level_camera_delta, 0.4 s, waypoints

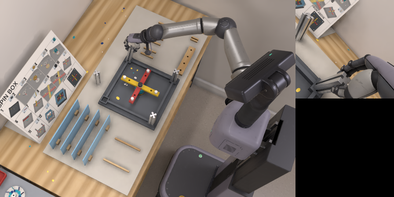R 10 1483 930, -11 99 -7, -92 -7 39, 18, tips 14 22 105, 20 53 106, 6 53 105, -9 36 47. Base. Camera 1608, 6 91 41, 100 -6 0

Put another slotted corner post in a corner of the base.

R488509496504500488485t501523492i498487496m499491496r500500500 B500500500
